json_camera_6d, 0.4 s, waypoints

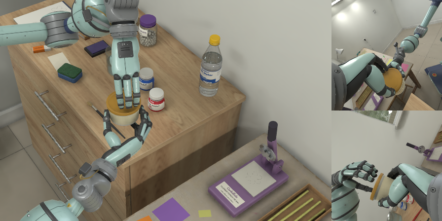R -104 6 1176, -15 -89 43, 98 -10 14, 67, tips 15 9 125, 21 90 125, 3 90 125, -11 48 116. L -104 -41 1146, -2 72 69, -15 -69 71, 59, tips 15 -9 124, 21 -83 125, 4 -84 125, -13 -84 122. Camera 1061, 3 -70 -71
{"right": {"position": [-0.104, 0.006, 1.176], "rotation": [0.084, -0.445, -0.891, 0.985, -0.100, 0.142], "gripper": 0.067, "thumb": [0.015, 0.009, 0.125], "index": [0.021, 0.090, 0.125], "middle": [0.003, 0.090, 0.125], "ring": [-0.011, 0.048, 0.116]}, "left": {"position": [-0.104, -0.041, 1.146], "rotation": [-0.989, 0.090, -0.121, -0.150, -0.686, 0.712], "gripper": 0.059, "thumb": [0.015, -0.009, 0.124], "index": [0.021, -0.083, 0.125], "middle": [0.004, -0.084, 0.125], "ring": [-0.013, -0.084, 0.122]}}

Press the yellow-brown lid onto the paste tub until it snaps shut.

{"right": {"position": [-0.104, 0.006, 1.176], "rotation": [0.084, -0.445, -0.892, 0.985, -0.100, 0.142], "gripper": 0.052, "thumb": [0.019, 0.054, 0.113], "index": [0.020, 0.062, 0.123], "middle": [0.004, 0.073, 0.122], "ring": [-0.011, 0.048, 0.116]}, "left": {"position": [-0.104, -0.036, 1.151], "rotation": [-0.989, 0.090, -0.121, -0.150, -0.686, 0.712], "gripper": 0.058, "thumb": [0.015, -0.009, 0.124], "index": [0.021, -0.083, 0.125], "middle": [0.004, -0.083, 0.125], "ring": [-0.013, -0.084, 0.122]}}
